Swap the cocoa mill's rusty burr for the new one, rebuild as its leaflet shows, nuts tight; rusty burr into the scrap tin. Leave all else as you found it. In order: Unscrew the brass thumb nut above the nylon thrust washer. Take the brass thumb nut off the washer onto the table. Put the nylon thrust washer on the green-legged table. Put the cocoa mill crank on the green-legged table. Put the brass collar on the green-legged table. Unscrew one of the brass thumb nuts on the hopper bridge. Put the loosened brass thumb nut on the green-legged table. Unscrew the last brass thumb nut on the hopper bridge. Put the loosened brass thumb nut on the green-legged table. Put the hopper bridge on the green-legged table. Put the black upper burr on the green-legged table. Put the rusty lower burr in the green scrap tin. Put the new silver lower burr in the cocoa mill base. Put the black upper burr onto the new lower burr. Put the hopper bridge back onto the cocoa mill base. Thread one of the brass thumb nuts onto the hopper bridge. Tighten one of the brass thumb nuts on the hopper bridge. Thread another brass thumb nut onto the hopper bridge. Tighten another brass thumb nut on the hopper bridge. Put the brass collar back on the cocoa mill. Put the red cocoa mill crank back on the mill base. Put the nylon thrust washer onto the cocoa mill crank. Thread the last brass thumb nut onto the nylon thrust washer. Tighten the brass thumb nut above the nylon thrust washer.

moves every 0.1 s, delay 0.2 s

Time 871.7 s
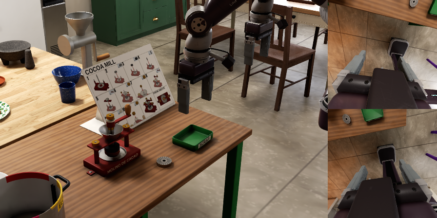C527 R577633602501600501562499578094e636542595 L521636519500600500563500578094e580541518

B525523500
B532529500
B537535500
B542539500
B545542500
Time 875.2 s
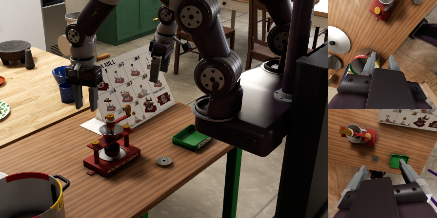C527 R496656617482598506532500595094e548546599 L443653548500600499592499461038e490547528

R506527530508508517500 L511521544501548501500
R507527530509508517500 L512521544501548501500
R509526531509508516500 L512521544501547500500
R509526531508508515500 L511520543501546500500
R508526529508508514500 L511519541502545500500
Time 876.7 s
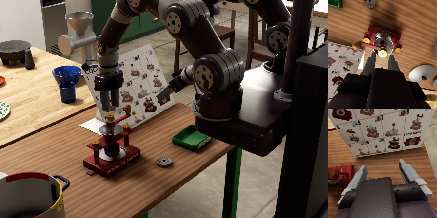C527 R502688651442571541558500581094e541579623 L453677594500600500445500417038e488570560

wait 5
R501498499 L501498498
hold
hold
R501499499
hold
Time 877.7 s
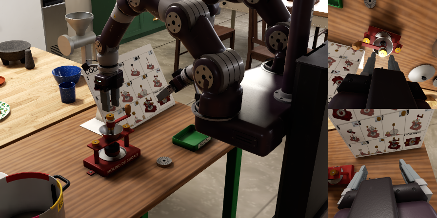C527 R502688651442571541558500581094e541579623 L453677594500600500445500416038e488569560

L501500500
L500506500
L499512499
L499514499
L499514499
L500513499
L501512499
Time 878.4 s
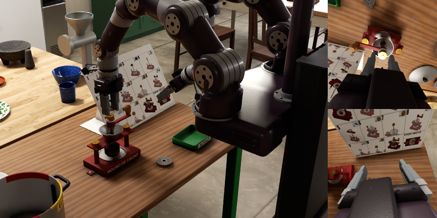C527 R502688651442571541558500581094e541579623 L452681594501600500445500416038e487573561

L501507499
hold
L501499499
hold
L501499499500496500477
L501499500500477500500
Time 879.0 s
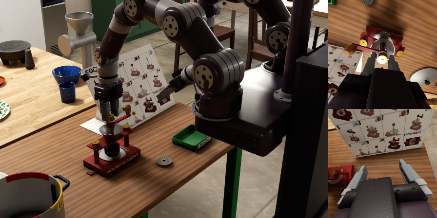C527 R502688651442571541558500581094e541579623 L452687594501600500445500416038e485577562

L501499500500456500500
L501499500500447500500
L501499499500446500500
L501499499500446500500
L501499499500446500500
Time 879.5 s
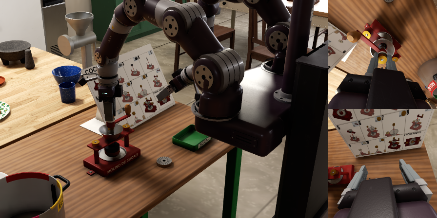C527 R502688651442571541558500581094e541579623 L452687594500600500498500400025e485577562

L501499499500446500500
L501499499500445500500
L501499499500445500500
L501499499500446500500
L501499499500446500500
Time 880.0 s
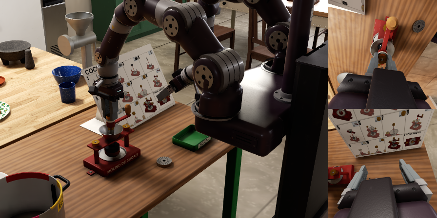C527 R502688651442571541558500581094e541579623 L452686595500600500586500448025e486577562

L502499499500446500500
L502499499500446500500
L502499498500446500500
L502499499500445500500
L502499499500445500500
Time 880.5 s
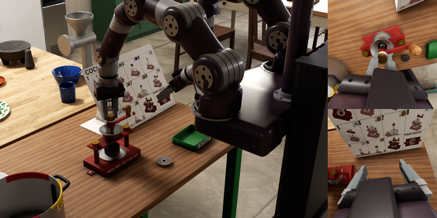C527 R502688651442571541558500581094e541579623 L452686595500600500588500548025e486577562

L502499499500446500500
L502499499500446500500
L502499499500446500500
L502499499500446500500
L502498499500446500500
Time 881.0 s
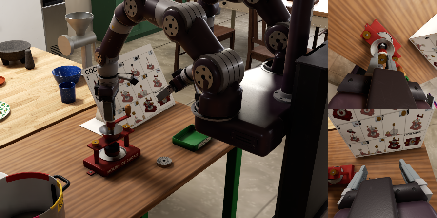C527 R502688651442571541558500581094e541579623 L452686594500600499502501600025e486577562

L502498499501445500500
L502498500501445500500
L502498500500446500500
L502498500500446500500
L502498500500446500500
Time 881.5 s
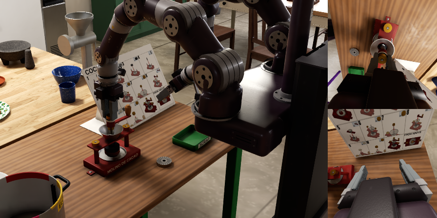C527 R502688651442571541558500581094e541579623 L452686594500600499414500551025e486577562

L502498500500446500500
L502498500500449500500
L502498500500468500500
hold
hold
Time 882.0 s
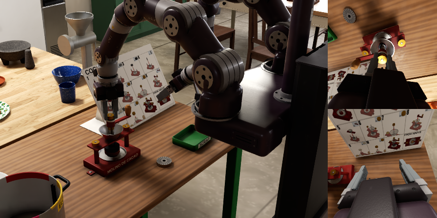C527 R502688651442571541558500581094e541579623 L452686594501600500411500454025e486577562

hold
L501499500500525500511
L501499500500550500500
L502499499500558500500
L501499499501558500500
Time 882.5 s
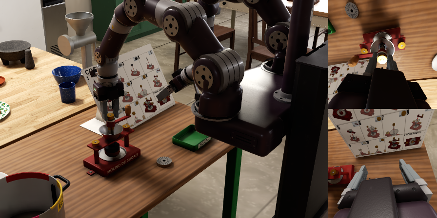C527 R502688651442571541558500581094e541579623 L452686594500600500409500459036e486577562

L500499499500558500500
L501499499500558500500
L501499499500558500500
L501499499500558500500
L501499499500558500500
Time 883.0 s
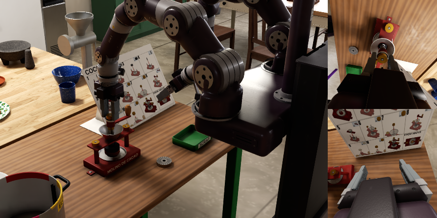C527 R502688651442571541558500581094e541579623 L452686594500600500423500564036e486577562

L501499499500558500500
L500499499500558500500
L500499500500558500500
L501499500500558500500
L501499499500558500500
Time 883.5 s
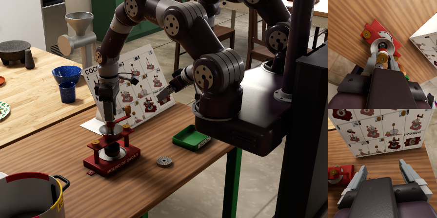C527 R502688651442571541558500581094e541579623 L452686594500600500524500597036e486577561

L501499499500558500500
L501499499500558500500
L501499499500558500500
L501499499500558501500
L501499499500558501500
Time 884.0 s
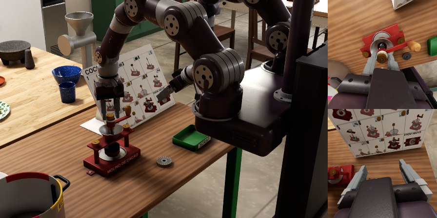C527 R502688651442571541558500581094e541579623 L452686594500600500598500520036e486577561

L501498500500558500500
L500499500500558500500
L500499499500554500500
L501499499500533500500
L501499499500507500479
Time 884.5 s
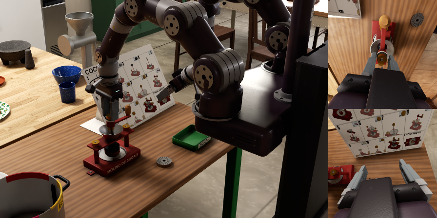C527 R502688651442571541558500581094e541579623 L452686595500600500561500421036e486577561

L501499499500477500500
L501499499500453500500
L501499499500443500500
L501499499500441500500
L501499498500441500500
